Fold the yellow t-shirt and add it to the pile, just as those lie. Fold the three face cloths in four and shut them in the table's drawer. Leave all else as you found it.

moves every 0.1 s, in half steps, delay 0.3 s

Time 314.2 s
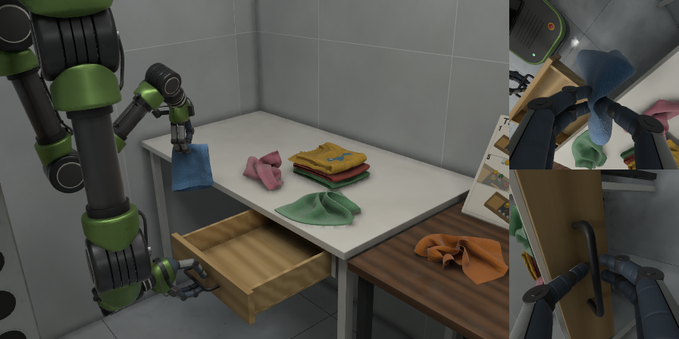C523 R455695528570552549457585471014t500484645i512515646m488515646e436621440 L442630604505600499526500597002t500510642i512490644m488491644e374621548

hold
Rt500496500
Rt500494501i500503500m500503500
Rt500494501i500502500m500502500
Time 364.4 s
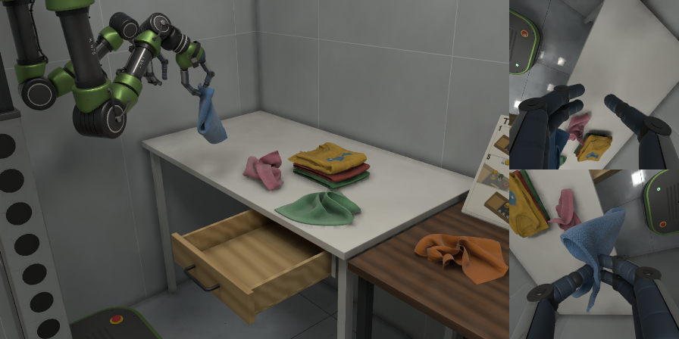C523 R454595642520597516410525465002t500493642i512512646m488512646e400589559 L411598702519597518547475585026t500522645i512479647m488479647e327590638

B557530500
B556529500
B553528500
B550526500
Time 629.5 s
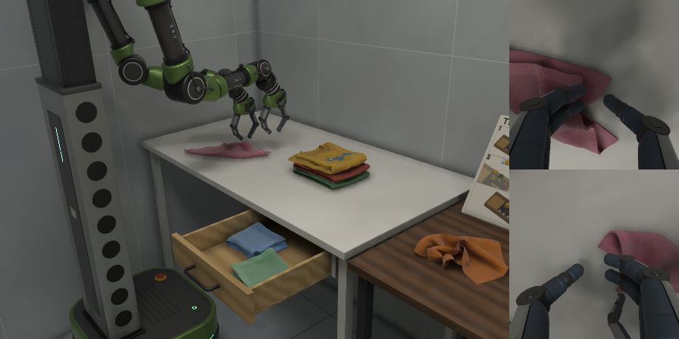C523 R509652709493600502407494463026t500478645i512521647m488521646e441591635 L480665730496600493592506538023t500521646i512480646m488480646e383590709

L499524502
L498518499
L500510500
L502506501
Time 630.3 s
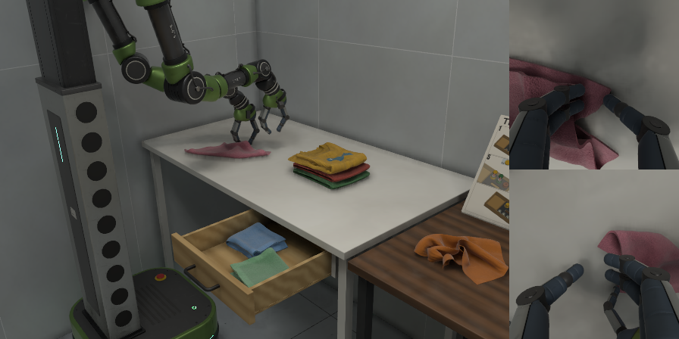C523 R509652709493600502407494463026t500478645i512521647m488521646e441591635 L481671731496600493592506538024t500520645i512480646m488480646e386589709

L503502500t500485493i500513495m500514495
L504500501i500511497
L504500501
L503500502t500487494i500512496m500511496
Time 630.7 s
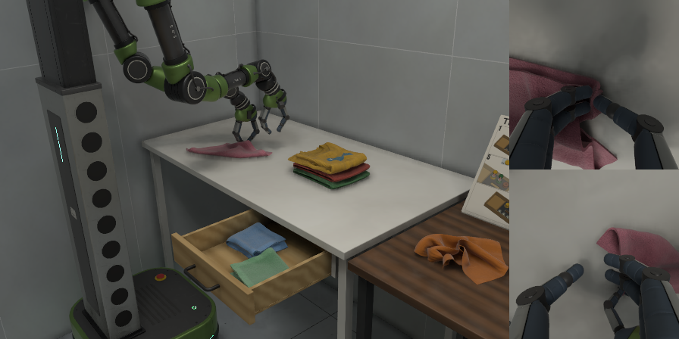C523 R509652709493600502407494463026t500478645i512521647m488521646e441591635 L481672731496600493592506538001t500507640i512490643m488489643e387588710

Lm500511496
hold
Li500512495m500512495
Lt500486493
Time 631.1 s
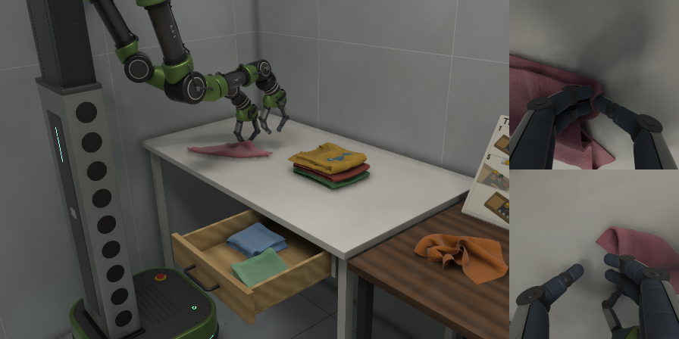C523 R509652709493600502407494463026t500478645i512521647m488521646e441591635 L482672732496600493592506538000t500507641i512490644m488491644e388588710

L498502499
L500502500i500513495
hold
hold
Lm500513495
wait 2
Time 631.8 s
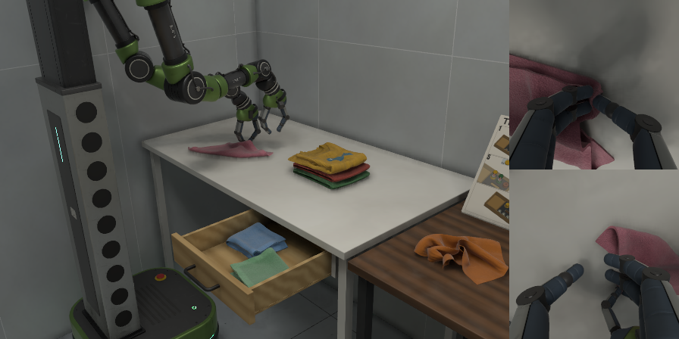C523 R509652709493600502407494463026t500478645i512521647m488521646e441591635 L483672732496600493592506538000t500507641i512490644m488491644e389588710

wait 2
R497500500500498500500 L496494502t500485493
R496500502 L496488505
R493500502500498500500 L494482511500498500500
R492500504500498500500 L493480515500496500500i500514494m500514494
R489502504500496500500 L488482524501490498500t500485492
R488502506i500499500 L483486530500486500500
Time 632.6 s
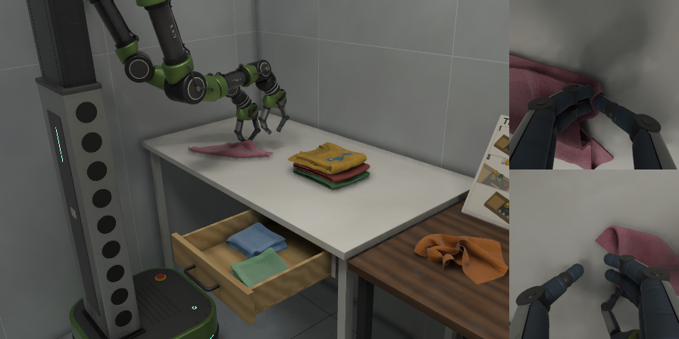C523 R509652709492600502408494462026t500478645i512521647m488521646e441591635 L483671732496600493592506538000t500507642i512490645m488491645e388588710

R486504504500496500500i500499500 L477490541498482499500
R488504506500496500500i500499500 L474492546498482499500
R488504506500496500500i500501500 L471494549500482500500
R487502507501496498500i500501500 L470496550500482500500
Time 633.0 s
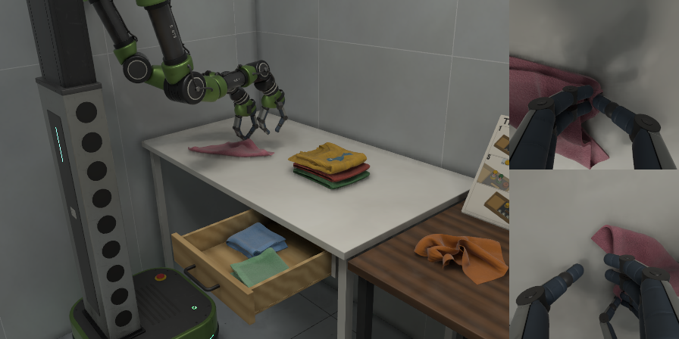C523 R507653710492600502408494461026t500478645i512521647m488521646e441591635 L481668737497600493589506544000t500507642i512490645m488491645e386589711

R488502506501496498500 L470498550500482500500
R488502506500496500500 L471498549500484500500
R488502506500496500500 L471498546500484500500
R488504506500496500500 L472498544500486500500
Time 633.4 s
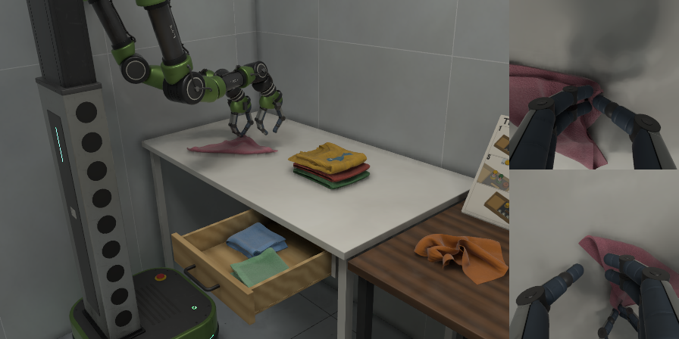C523 R505654711493600502409494458026t500478645i512521647m488521646e440591634 L476667746498600492584506554000t500507642i512491645m488491645e384589712

R488504506500496500500 L472500544501486498500
R486504504500496500500 L473498543501486498500
R489502504 L477498538500488500500
R490502502500498500500i500499500 L478498534500490500500
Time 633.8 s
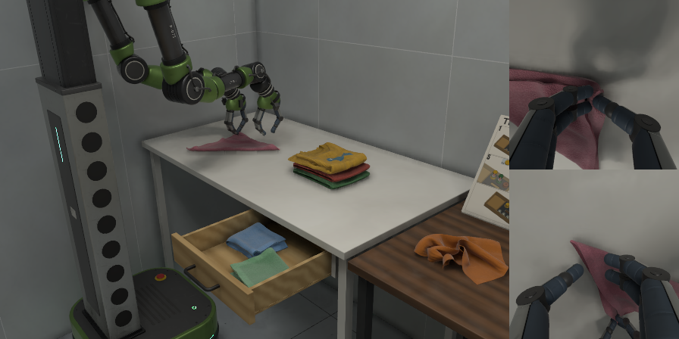C523 R503654712493600502410494456026t500478645i512521647m488521646e440591634 L471667755499600491578506562000t500507642i512491645m488491645e381590714

R493502502500498500500t500503499i500497499m500497499 L483498525500492500500
R493500502t500499500i500499500m500501500 L487498520500494500500
Rt500500501m500500501 Li500514494
Rt500499501m500501501
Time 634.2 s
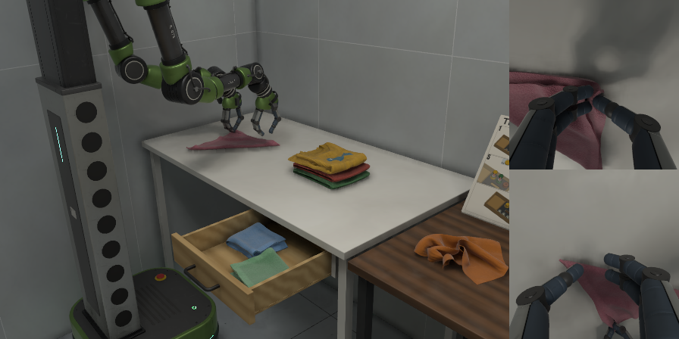C523 R501655713493600502411494454026t500478645i512521647m488521646e439591634 L467667762500600491573506568000t500507642i512491645m488491645e380590715

R498500499
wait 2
R501498498 L498488496500496500500
R505496497 L498474493499492502500
R510494498 L498456490498490503500
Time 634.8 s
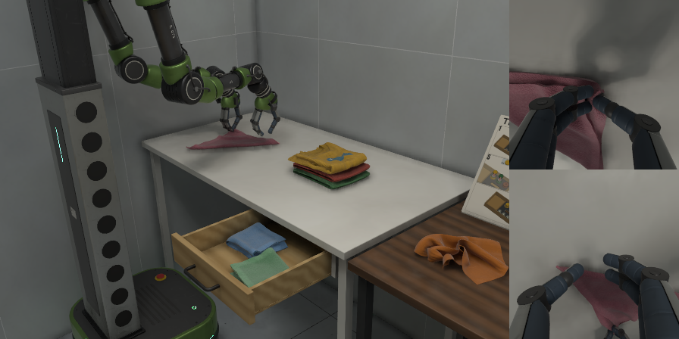C523 R501655714493600501411494454025t500478646i512520647m488521647e439591634 L466667764500600491572506569000t500507642i512491645m488491645e380590715

R514494496 L500444484496486502500
R517494495500502500500 L499434476495484503500
R519492495 L501428467495480503500
R519490495500502500500 L503424458493480502500
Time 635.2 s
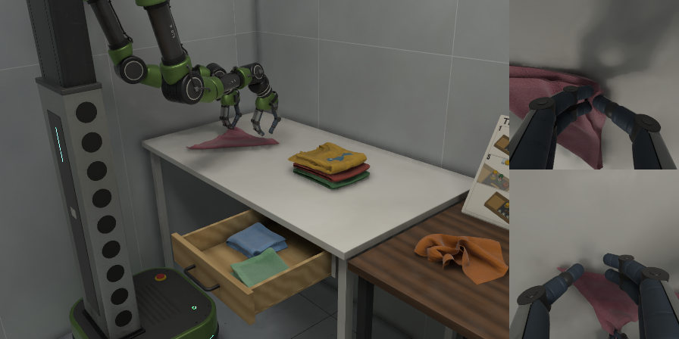C523 R502655713493600502412494454025t500478646i512520647m488521647e439591635 L466663763500599490569507572000t500507642i512491645m488491645e379590715

R521490493500502500500 L503424451494480501500
R521492493 L505428443494480501500
R521492493500502500500 L503434438493480502500
R519492495500502500500 L504442434492480504500
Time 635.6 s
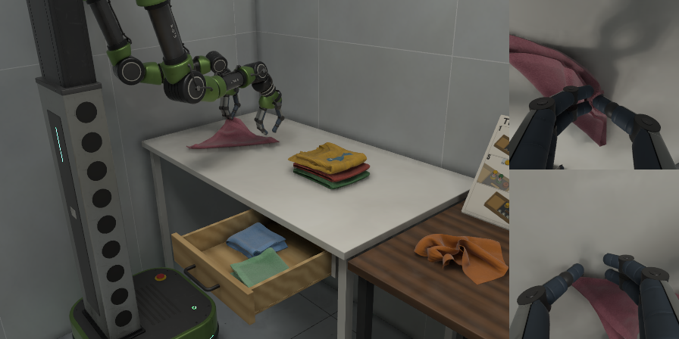C523 R505654713492600502411494455025t500478646i512520647m488521647e441591636 L466652759500599487562510578000t500507642i512491645m488491645e378591713

R519492495 L504450431490480502500
R522492495501502498500 L502458427490480502500
R521492493501504498500 L499464425489482504500
R518492494 L498470426491484505500
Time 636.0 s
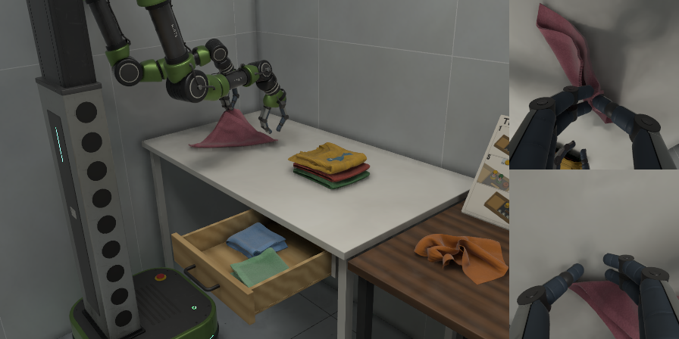C523 R509653712492600502411494456025t500478646i512520647m488521647e443590637 L467639747501599483550514585000t500507642i512491645m488491645e377591711

R514494496 L498476432491486505500
R512494497 L498482445492488504500
R510496498 L498488458493492502500
L497494475
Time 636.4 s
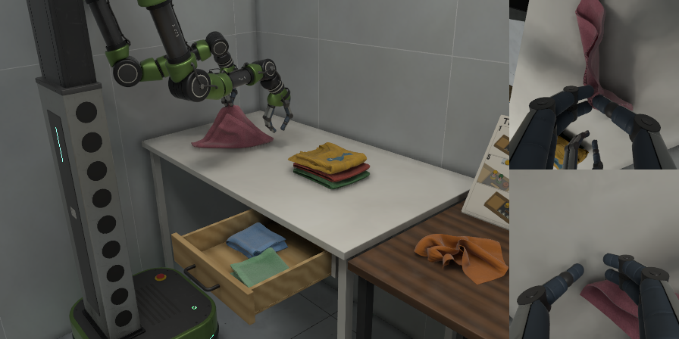C523 R513651711493600502410494457025t500478646i512520647m488521647e444590637 L467632734501597477539520590000t500507642i512491645m488491645e378591708

hold
hold
hold
hold
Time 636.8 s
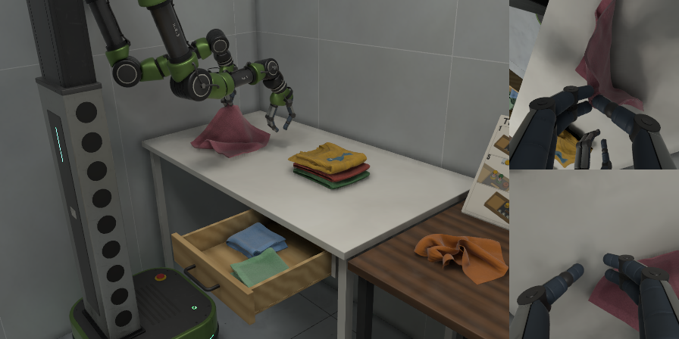C523 R515651711493600502410494458025t500478646i512520647m488521647e445589638 L467629725501597474534524591000t500506642i512491645m488491645e378591707

hold
hold
hold
hold
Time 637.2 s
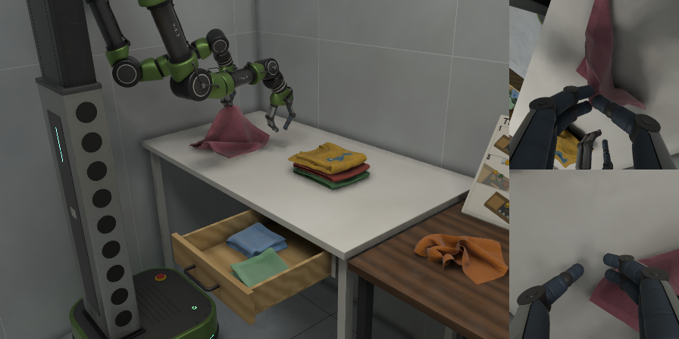C523 R515651711493600502410494457025t500478646i512520647m488521647e445589638 L467629725501596474534525591000t500506642i512491645m488491645e378591707

hold
R499498502 L501502511501500498500
R498498506 L501506524504502498500
R497500510 L504512539507504498500
R496502515 L506518551508506496500
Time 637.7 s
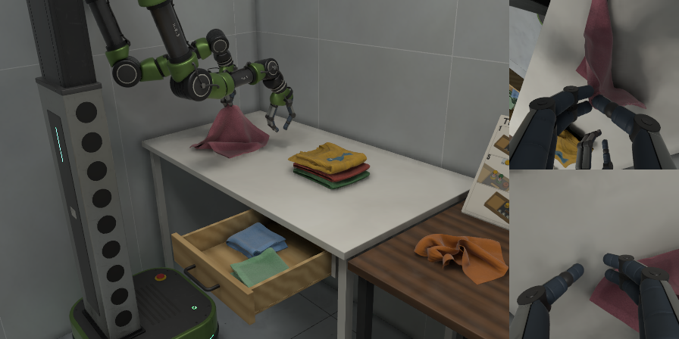C523 R515651711493600502410494457025t500478646i512520647m488521647e445589638 L467629725501596474534525591000t500506642i512491645m488491645e378591707

R496502517 L509524566511508496500
R497504520 L508530576513510493500
R497504523 L509536582515510494500
R496502525 L509540579515510494500t500484492
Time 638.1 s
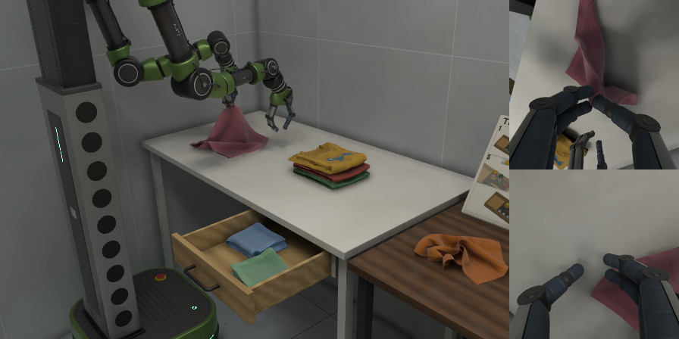C523 R515651713493600502410494457025t500478646i512520647m488521647e446589639 L468632733502597477537521591000t500507642i512491645m488491645e379591708

R496502525 L507544577512512494500
R495504522 L507548575508512496500
R497504523500498500500 L507552572507514498500i500514494m500514494
R497504523 L508556570506514499500
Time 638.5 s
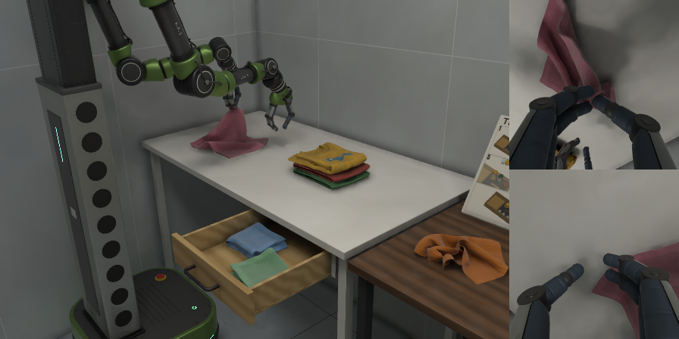C523 R515652717493600502410494457025t500478646i512520647m488521647e447588642 L471639748504599485543512589000t500507642i512491645m488491645e380591711

R497504523 L506560569506516499500i500515493
R497504523 L505562568506514499500
R496502525 L505560568504516498500
R495502522 L506560566504516498500
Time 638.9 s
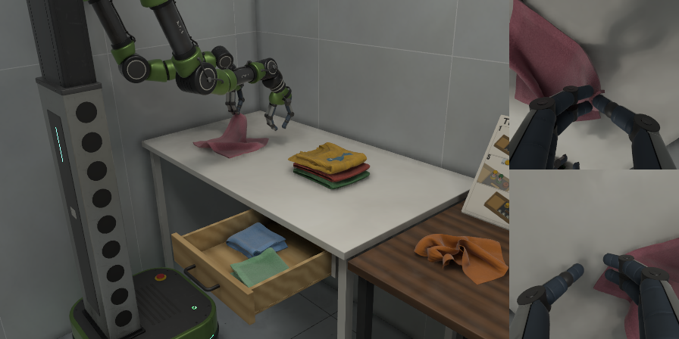C523 R514653722493600502410494457025t500478646i512520647m488521647e449586645 L472649761503599488551508586000t500507642i512491645m488491645e383589715

R495502519 L505554561503514500500
R496502517500498500500 L503546551503512500500
R497502513 L502534540503510500500
R498500509 L502524527501508498500
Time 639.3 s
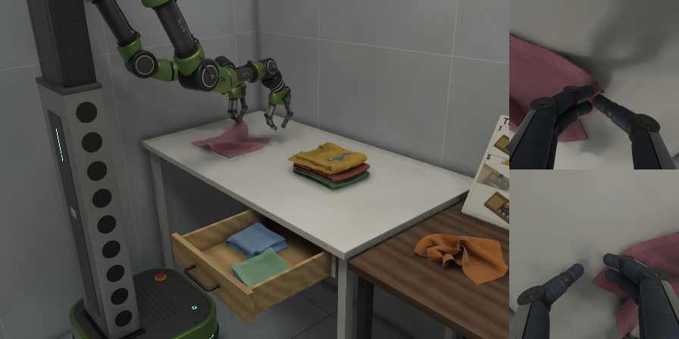C523 R514654726493600502410494457025t500478646i512520647m488521647e450585648 L473659772502599490559507581000t500507642i512491645m488492645e388587721

L500514516
hold
hold
hold
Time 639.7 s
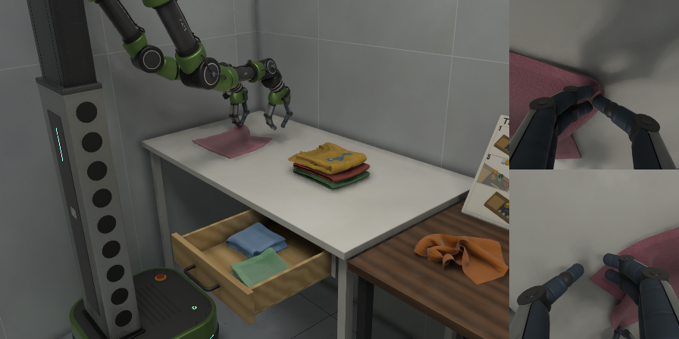C523 R514655729492600502410494456025t500478646i512520647m488521647e451584651 L474667781502600490564506576000t500506642i512491645m488492645e393583726

hold
hold
hold
L498496496
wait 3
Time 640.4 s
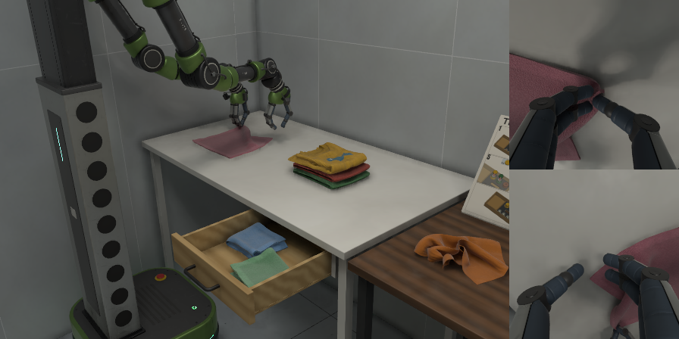C523 R514654729493600502410494456025t500478646i512520647m488521647e451584651 L474668781502600491564506576000t500506642i512491645m488492645e394583727

R492500507500496500500
R488500516500492500500
R480504528500486500500
R474508536500480500500
R469514539500476500500
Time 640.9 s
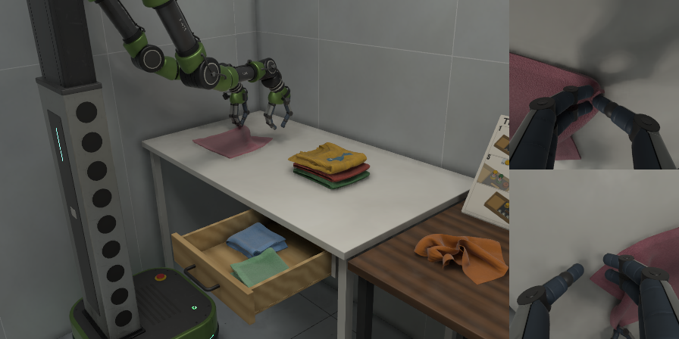C523 R513654729492600502411494455025t500478646i512520647m488521647e451584651 L474667781502600491564506576000t500506642i512491645m488492645e393583727

R470518537500474500500
R473524534500474500500
R475530531500474500500
R479532527503474500500
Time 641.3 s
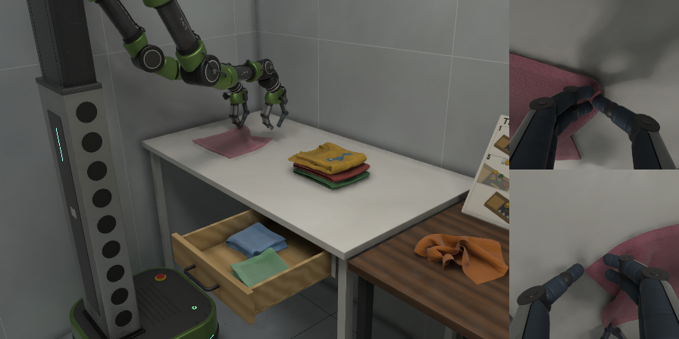C523 R509656735492600501416494446025t500478646i512520647m488521647e452582654 L474667781502600491564506576000t500506642i512491645m488492645e393583727

R481536521503476500500
R483542517502482501500
R487546513500488500500
R491542508
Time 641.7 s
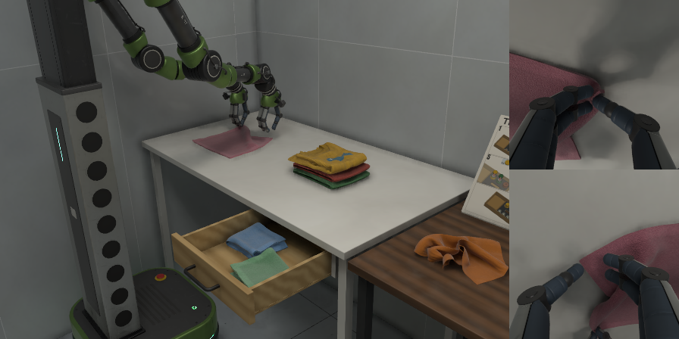C523 R505661741492600499426494433025t500478646i512520647m488521647e453579659 L474667781502600491564506576000t500506642i512491645m488492645e393583727

R495534503
R499520502
R500508500t500501500m500499500
R500506500t500505498i500496499m500495498
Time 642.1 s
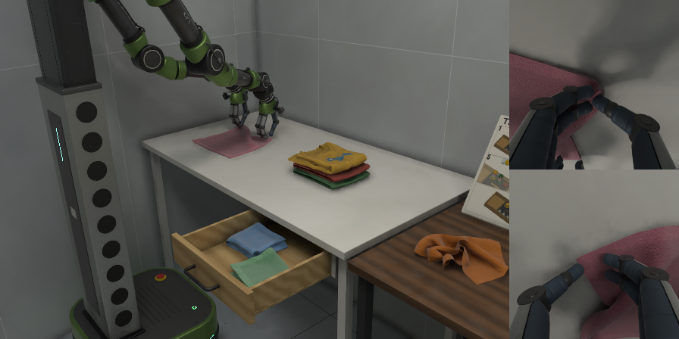C523 R503670744492600499433494426025t500478646i512520647m488521647e455575665 L474667781502600491564506576000t500506642i512491645m488492645e393583727

Rt500510496i500491498m500491497
R502504501t500517493i500485496m500485495
R503502500t500519491i500483494m500484494 L500500500
R503502500t500515493i500486495m500487495
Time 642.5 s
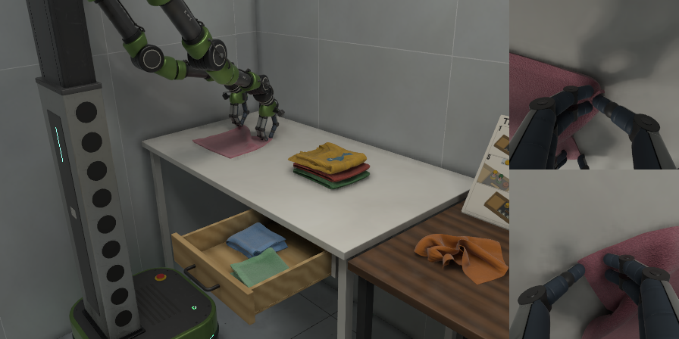C523 R503672745493600499433494426024t500480645i512520646m488521647e457572668 L474667781502600491564506576000t500506642i512491645m488492645e393583727

R503500500t500511495i500489496m500490496
R503498500m500490497
R503498500
Rt500511495m500490496
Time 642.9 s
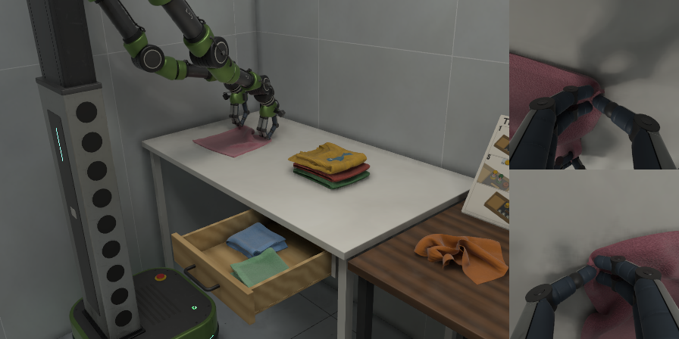C523 R503672746492600499433494426000t500494639i512508643m488508643e458571670 L474668781502600491564506576000t500506642i512491645m488492645e393583727

R501500498i500489496m500490496
hold
Rt500512495m500489496
hold
